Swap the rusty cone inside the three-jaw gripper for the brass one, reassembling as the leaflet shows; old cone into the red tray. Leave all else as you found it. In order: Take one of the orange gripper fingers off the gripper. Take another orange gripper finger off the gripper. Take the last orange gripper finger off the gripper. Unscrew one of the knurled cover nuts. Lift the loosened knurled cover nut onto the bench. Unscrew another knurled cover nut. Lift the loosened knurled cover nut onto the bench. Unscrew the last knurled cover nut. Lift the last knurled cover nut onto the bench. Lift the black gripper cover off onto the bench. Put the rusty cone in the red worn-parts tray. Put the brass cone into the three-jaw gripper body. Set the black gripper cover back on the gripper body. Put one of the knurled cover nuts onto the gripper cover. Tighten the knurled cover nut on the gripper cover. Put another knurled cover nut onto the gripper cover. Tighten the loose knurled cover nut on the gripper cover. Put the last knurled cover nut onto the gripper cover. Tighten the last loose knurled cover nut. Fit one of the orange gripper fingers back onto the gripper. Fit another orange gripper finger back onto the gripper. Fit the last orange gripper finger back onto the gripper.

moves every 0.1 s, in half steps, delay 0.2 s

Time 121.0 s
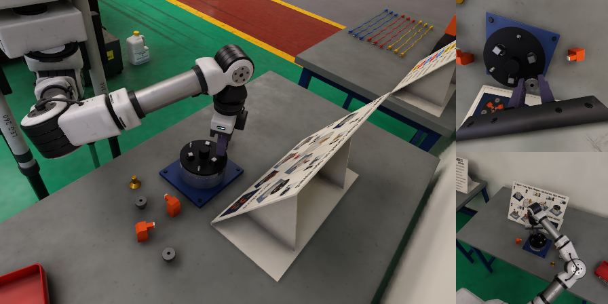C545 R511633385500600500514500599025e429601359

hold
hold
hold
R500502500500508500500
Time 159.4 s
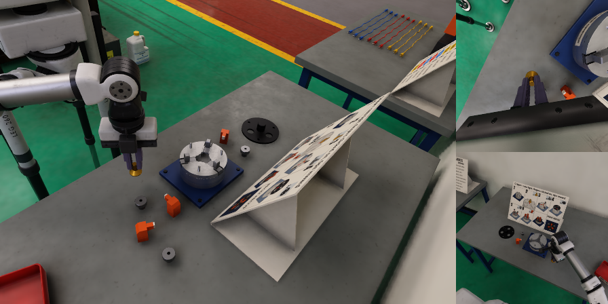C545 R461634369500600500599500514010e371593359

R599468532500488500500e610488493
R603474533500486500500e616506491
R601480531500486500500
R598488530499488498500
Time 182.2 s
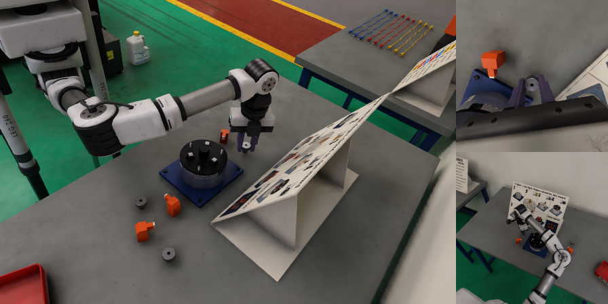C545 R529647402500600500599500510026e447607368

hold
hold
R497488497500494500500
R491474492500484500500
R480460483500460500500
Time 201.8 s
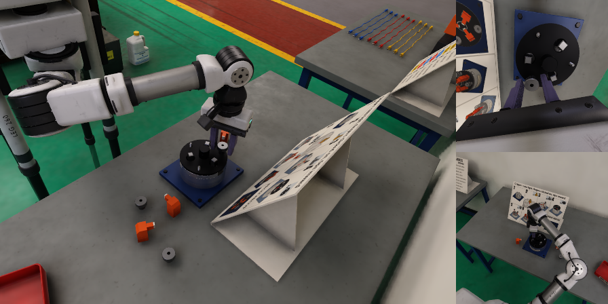C545 R511633385500600500407500537035e425591362

R500500500500374500500
R500502500500374500500
R500502500500374500500e505514496
R500500500498376501500
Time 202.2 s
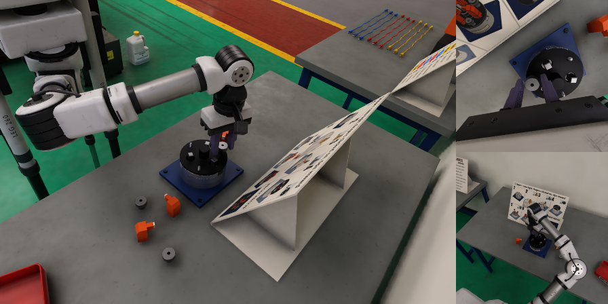C545 R511633385500600500419500441035e427597360

R500498500498376501500e502504499
R500500500500374500500e498494501
R500500500500374500500
R500500500500374500500e498498501
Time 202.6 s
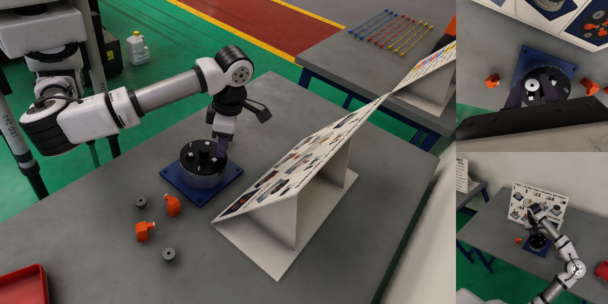C545 R511633385500600500496500400035e428600359

R500502500500374500500e501496502
R500500500498376501500
R500500500498376501500e498496501
R500500500500374500500
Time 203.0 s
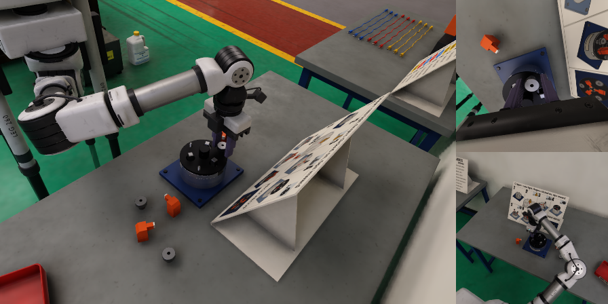C545 R511633385500600500576500434035e428599360

R500498500500374500500e498498501
R500502500500374500500e498496501
R500500500498374501500
R500500500498374501500e498496501
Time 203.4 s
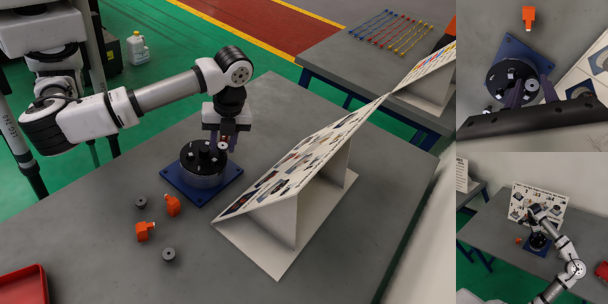C545 R511633385500600500600500507035e428600359

R500500500498374501500
R500498500498376501500e504508499
R500500500501376502500
R500500500501382502479e506512498
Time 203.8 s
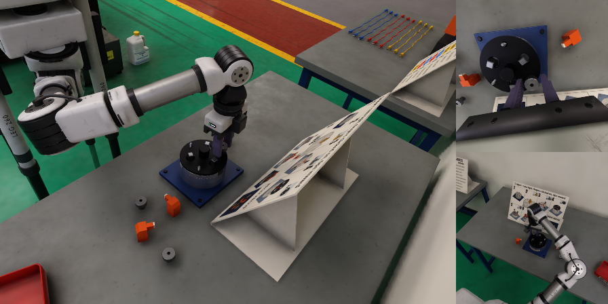C545 R511633385500600500547500588035e428600359

R500502500500424500500
R500500500498470501500
hold
R500500500500500500500
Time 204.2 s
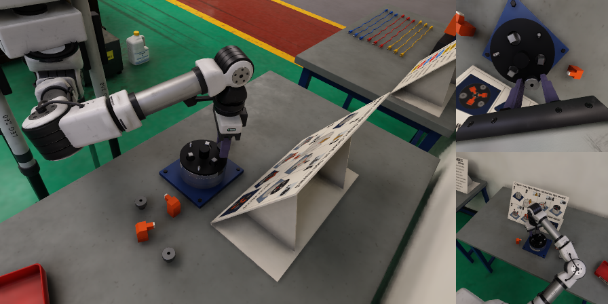C545 R511633385500600500483500598029e429602359

hold
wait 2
R500500500500550500500
R500500500500600500500
R500500500500624500500e488466508
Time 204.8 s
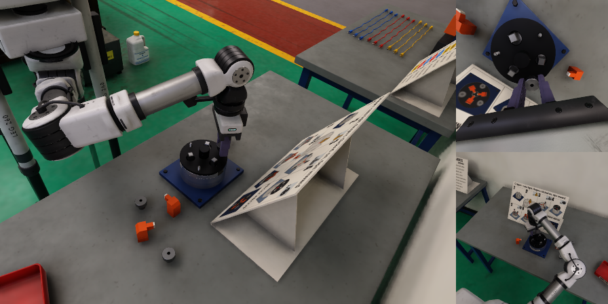C545 R511633385500600500482500598026e429602359

R500500500500624500500
R500500500500624500500
R500500500499626498500
R501500502501626498500
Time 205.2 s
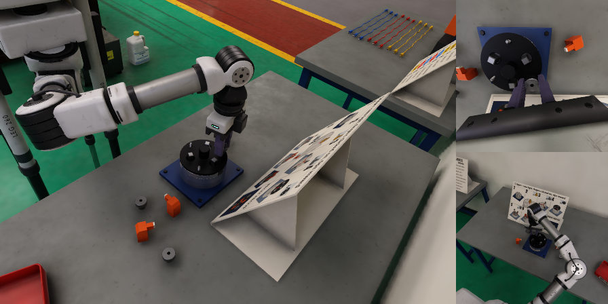C545 R511633385500600500547500588026e427597360

R501500502501626498500e493480506
R501500502501626498500e497490503
R501500502501626498500e498500499
R501500502501624498500e498500499
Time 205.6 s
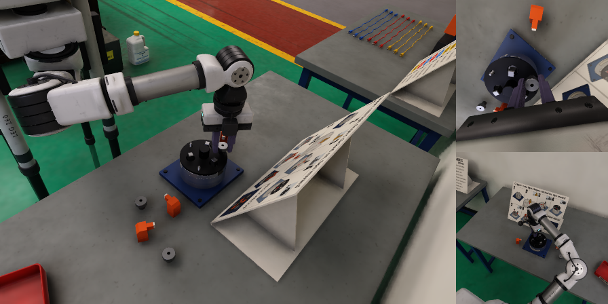C545 R511633385500600500600500507026e425591362

R501500502499624498500e499504498
R501500502499626498500e499502498
R501500502499626498500e499504498
R500500500499626498500e498500499
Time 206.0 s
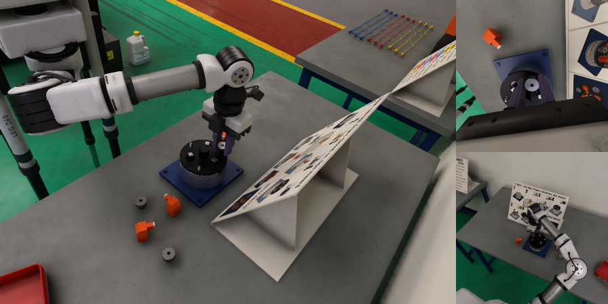C545 R511633385500600500568500427026e425591362

R500500500499624498500e496496501
R501500502499624498500e498498501
R501500502499626498500e498498501
R501500502500626500500e499504498
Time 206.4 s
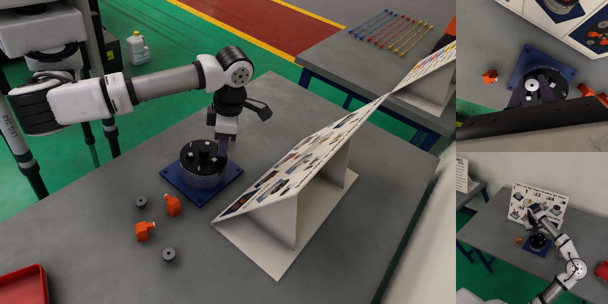C545 R511633385500600500496500400026e425591362

R500500500502626499500e500500500
R500500500502626499500e501506498
R501500502501626498500
R501500502501626498500e499502498
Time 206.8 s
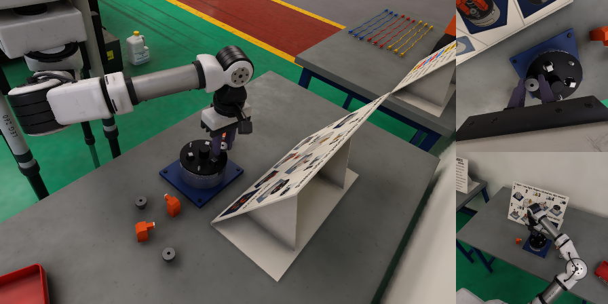C545 R511633385500600500413500450026e425591362

R501500502499626498500
R500500500502624499500e493484506
R500500500501616498514e493484506
R500500500500576500509
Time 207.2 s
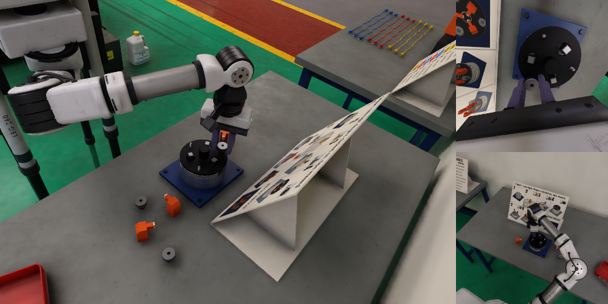C545 R511633385500600500407500537026e425590363

R500500500500530500500
hold
hold
R500500500500500500500
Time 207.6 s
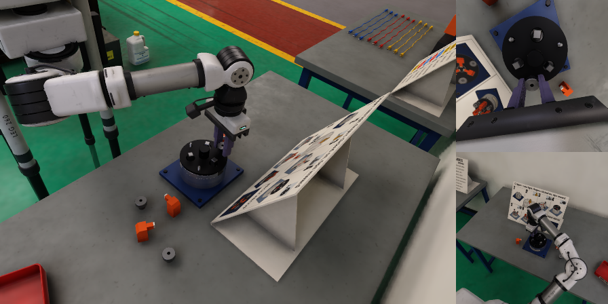C545 R511633385500600500441500580030e424587364

R500500500500494500500
R500500500500454500500
R500500500500412500500
R500500500500390500500e510538485
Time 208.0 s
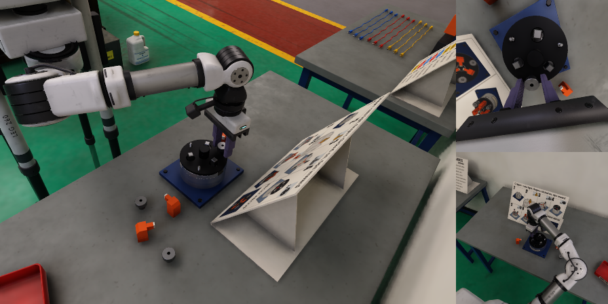C545 R511633385500600500437500578035e424587364

R500500500498386501500
R500500500498384501500
R500500500500384500500
R500500500500384500500
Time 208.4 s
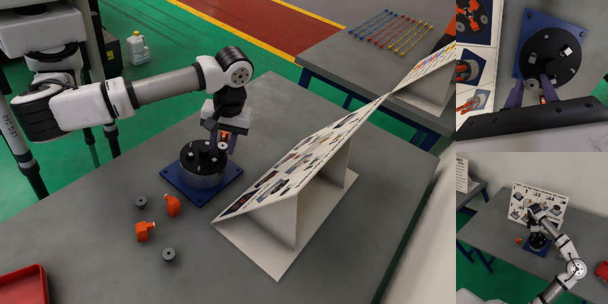C545 R511633385500600500401500511035e426594361

R500500500498384501500
R500500500498384501500e508514498
R500502500500386500500e502504499
R500500500500386500500
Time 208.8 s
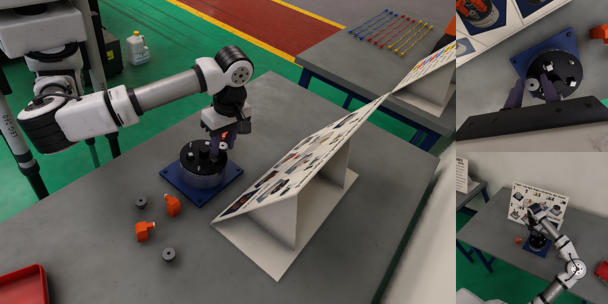C545 R511633385500600500425500434035e428599360

R500500500500384500500e498494501
R500500500500384500500
R500500500498386501500
R500502500498384501500e501498502
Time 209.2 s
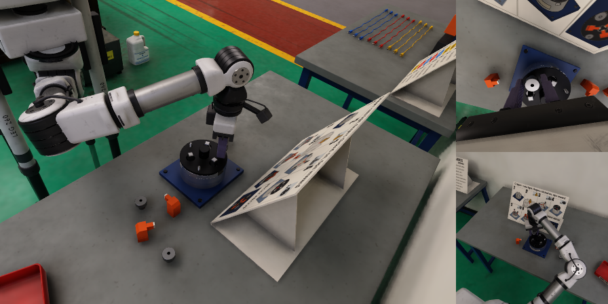C545 R511633385500600500497500400035e428600359

R502500499500384500500
R500498500500384500500e498498501
R500500500500384500500e496492501
R500500500498386501500
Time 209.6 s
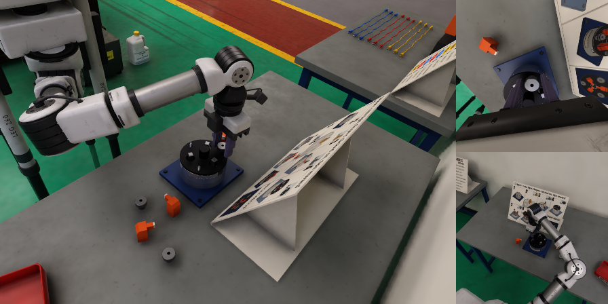C545 R511633385500600500571500430035e428600359

R500500500500394500479
R500502500500430500500
R500500500500472500500
hold
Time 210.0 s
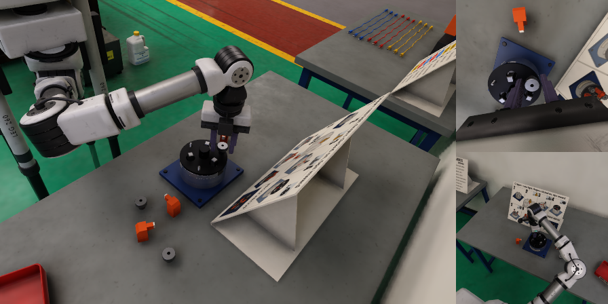C545 R511634385500600500600500500035e428601359

hold
hold
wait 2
R500500500500546500500
R500500500500592500500
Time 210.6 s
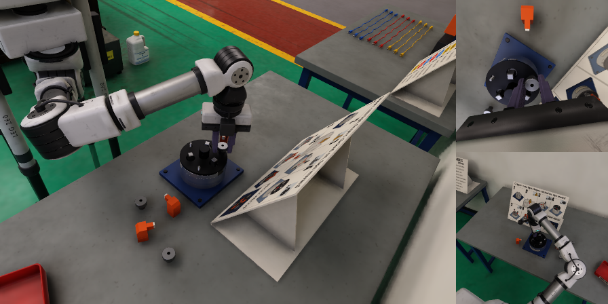C545 R511634385500600500600500505026e429602359

R500500500500614500500
R500500500502616499500
R501500502502616499500
R501500502502616499500
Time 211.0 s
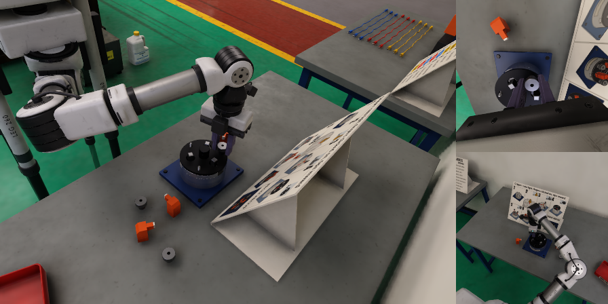C545 R511633385500600500584500446026e427598360

R501500502500616500500
R500500500500616500500
R500500500502616499500e497490503
R500500500502616499500e500500500
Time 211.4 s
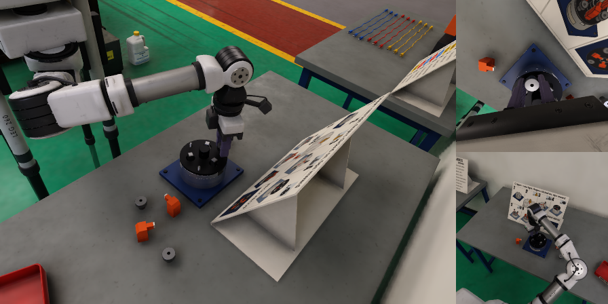C545 R511633385500600500517500401026e425592362

R501500502502616499500e503508497
R501500502500616500500
R501500502499616498500e501506498
R500500500501614498500
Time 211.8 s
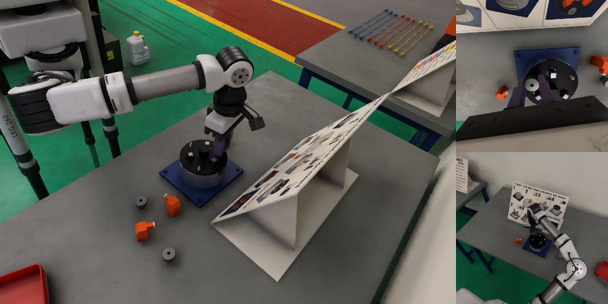C545 R511634385500600500439500421026e425591362

R502500499502600499500e498498501
R502500499500586500500e501506498
R500500500500578500500
R500500500500572500500e499496502
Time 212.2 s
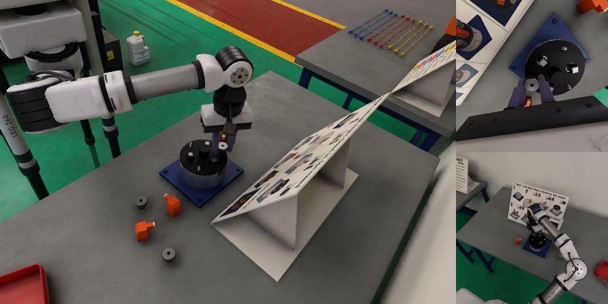C545 R511634385500600500402500483025e425590362

R500500500500548500500
hold
hold
hold
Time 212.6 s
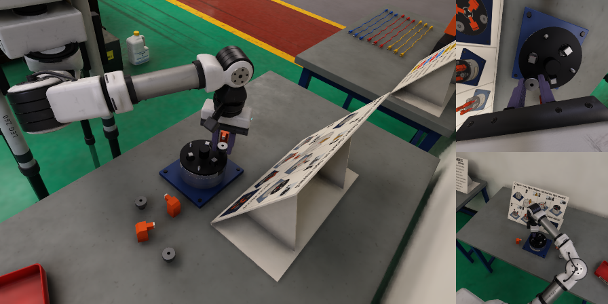C545 R511634385500600500403500523026e425590363

R500500500500500500515
R500500500500500500514
hold
hold
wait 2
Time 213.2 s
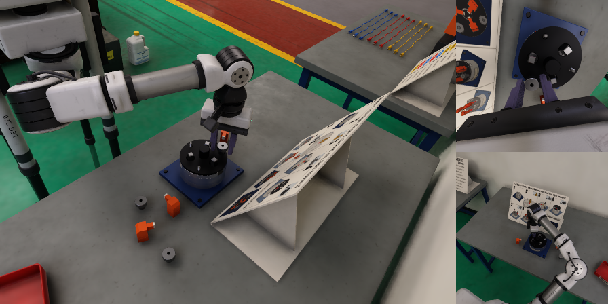C545 R511634385500600500403500523039e425590363

R500492500
R500480500
R498460499500498500500
R495440497500494500500
R485438490500480500500
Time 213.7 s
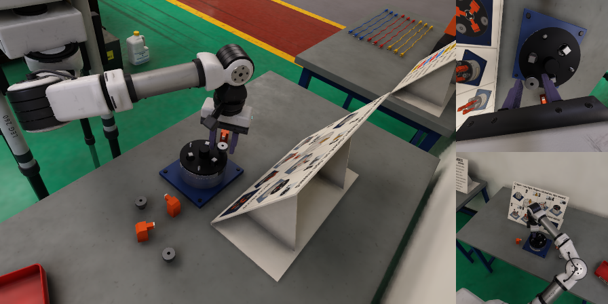C545 R511632385500600500403500523039e425589363

R471456479500460500500
R457484467500442500500
R447508459500428500500
R442524458500420500500
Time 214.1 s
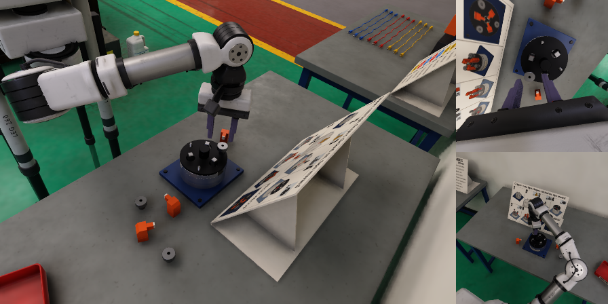C545 R508621383500600500400500509039e423586364

R442528456498418501500
R442528456499418502500
R440526457501418502500e440530478
R440528457501416502500e435522483
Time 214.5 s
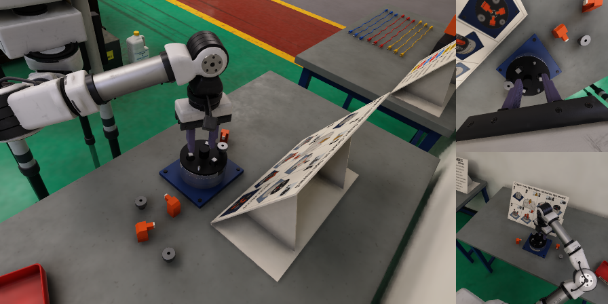C545 R496624375501600500410501456039e412593357

R440526457500416500500e429508491
R442528456498418501500e433514492
R442528456498418501500e430508497
R442528456501418502500e435514498
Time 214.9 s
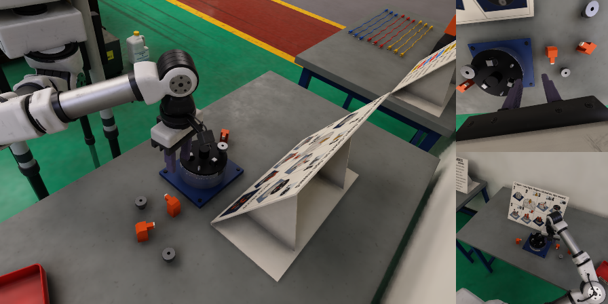C545 R484630366500600500451500413039e398598354

R442524458501420502500e435504504
R448524463500428500500e443506506
R458524470500442500500e454510505
R474526481500460500500e468504505
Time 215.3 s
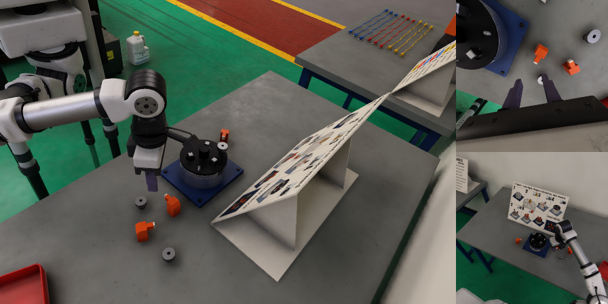C545 R473635358500600500500500400039e385600353

R487530491e479494506
R495524497498494501500e488496503
R499514498e498500501
hold
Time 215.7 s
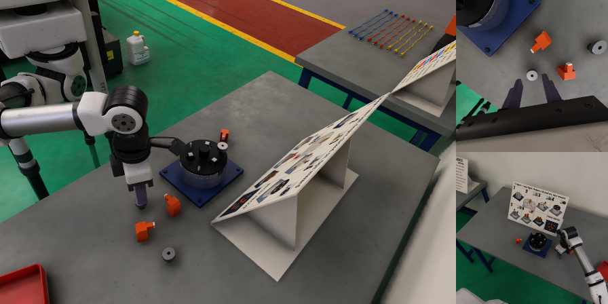C545 R465641353501600500536500407039e377601354

hold
hold
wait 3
R498510501
R498518501
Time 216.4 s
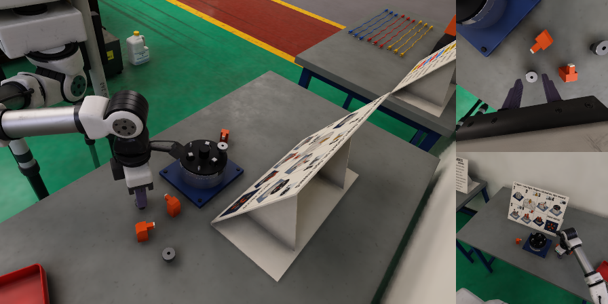C545 R465642352500600500537500407039e377601355

R500528500
R500534500
R500530500
R500520500
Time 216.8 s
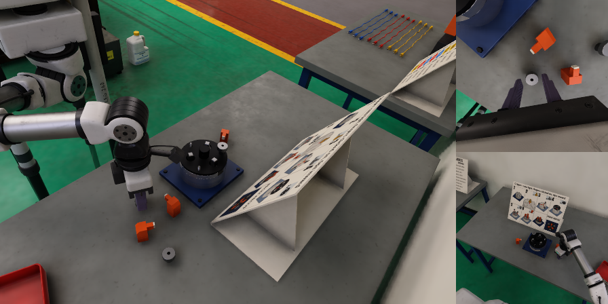C545 R465647352500600500537500407039e376602354

hold
R501504502
hold
R500500500502500499474
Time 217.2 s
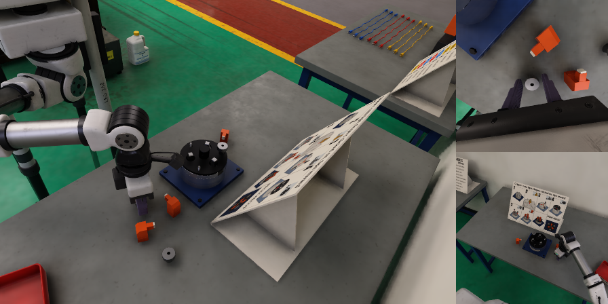C545 R465650352500600500537500407039e376604354

hold
R500500500500500500500
R500500500
hold
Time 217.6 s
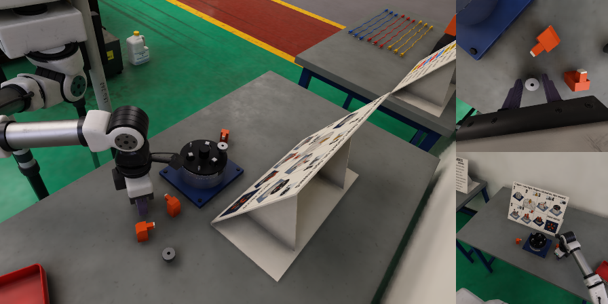C545 R465650353500600500537500407034e376605354

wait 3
R500490500
R500478500
R500472500
R500474500
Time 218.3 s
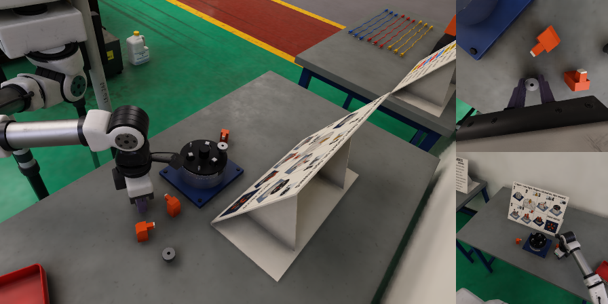C545 R465650353500600500537500407025e376604354

R500484500
hold
hold
hold
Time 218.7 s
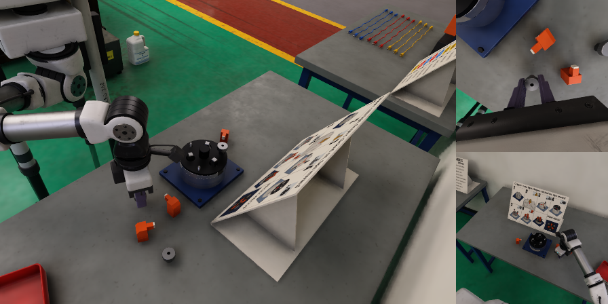C545 R465645353500600500537500407025e376602354

R501486502500496500500
R504472507500490500500
R514462521500466500500
R524460533501442502500
R531466543501426502500
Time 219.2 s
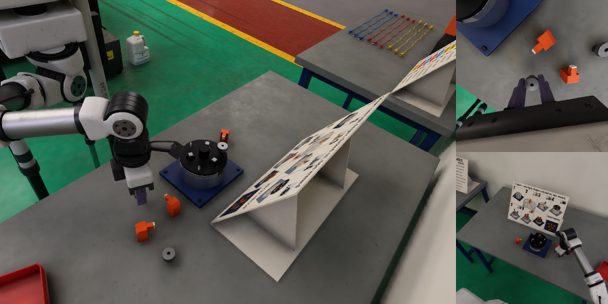C545 R465643353500600500538500408025e377601354

R533474549500420500500
R533480551500416500500e539488499
R535480550500416500500e538478503
R535480550500416500500e544488502
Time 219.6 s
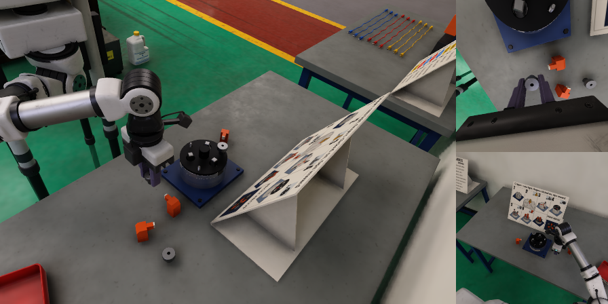C545 R470636360500600500573500431025e385601353

R535480550500416500500
R533482549500416500500e550500500
R533480549500416500500e542482507
R533480549500416500500e546484508
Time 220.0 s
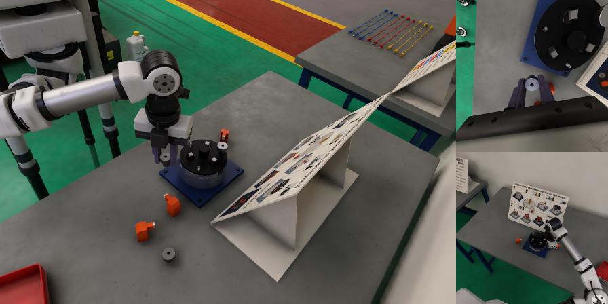C545 R479631372500600500600500493025e394598353

R535482548500418500500
R535486548500420500500
R532490545500424500500e541486511
R523502535500442500500e524482512
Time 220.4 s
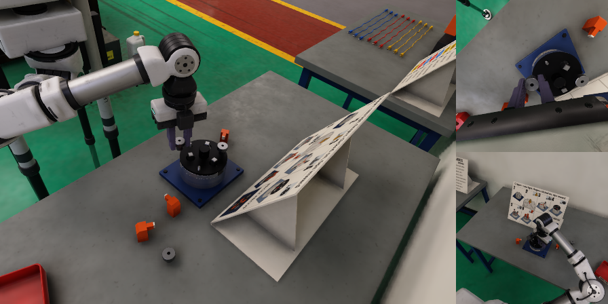C545 R486627382500600500586500551025e404597354

R512510521500464500500
R507512510500482500500
R503506503
hold
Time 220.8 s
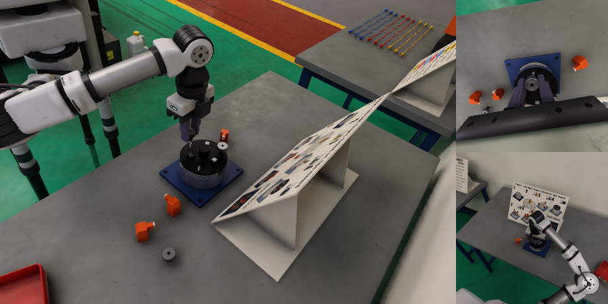C545 R490627389500600500558500582025e411595356

hold
hold
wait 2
R501506498
R501512498
